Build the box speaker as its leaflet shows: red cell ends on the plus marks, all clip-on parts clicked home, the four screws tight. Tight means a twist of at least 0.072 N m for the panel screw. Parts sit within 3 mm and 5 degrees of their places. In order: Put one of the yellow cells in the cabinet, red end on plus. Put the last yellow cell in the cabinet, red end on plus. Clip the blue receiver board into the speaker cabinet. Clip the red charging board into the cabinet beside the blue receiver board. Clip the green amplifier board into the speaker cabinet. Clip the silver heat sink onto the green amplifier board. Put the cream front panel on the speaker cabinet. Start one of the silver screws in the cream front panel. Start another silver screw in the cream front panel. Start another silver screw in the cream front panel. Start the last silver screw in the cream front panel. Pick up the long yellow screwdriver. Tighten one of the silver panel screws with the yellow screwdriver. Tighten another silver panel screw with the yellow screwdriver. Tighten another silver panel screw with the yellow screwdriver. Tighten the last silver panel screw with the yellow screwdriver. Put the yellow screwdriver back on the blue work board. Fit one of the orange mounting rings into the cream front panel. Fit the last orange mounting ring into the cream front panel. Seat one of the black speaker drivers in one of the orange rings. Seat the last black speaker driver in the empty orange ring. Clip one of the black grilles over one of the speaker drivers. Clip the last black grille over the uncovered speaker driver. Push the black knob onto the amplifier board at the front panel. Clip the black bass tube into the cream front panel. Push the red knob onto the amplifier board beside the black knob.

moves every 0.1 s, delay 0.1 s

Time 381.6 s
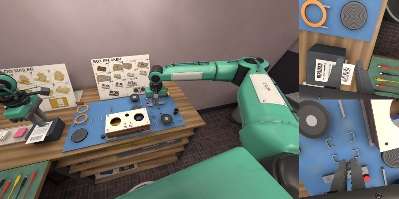C545 R508622354500600500405500467008e599553340 L382602312500600500525500403022e343557228

R487492463500451500500e490497504
R487495463500451500500e488499505
R488500462499452500500e486501506
R488501464499454500500e484502506
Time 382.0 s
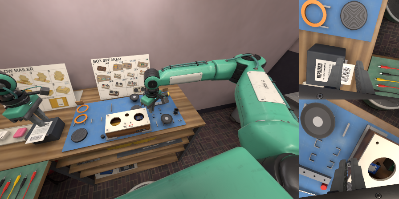C545 R503620340500600500444501417008e596552342 L382602312500600500525499403022e344557228

R489501469500459500500e484500505
R493501476500469500500
R496500485500481500500
R499499493499491500500
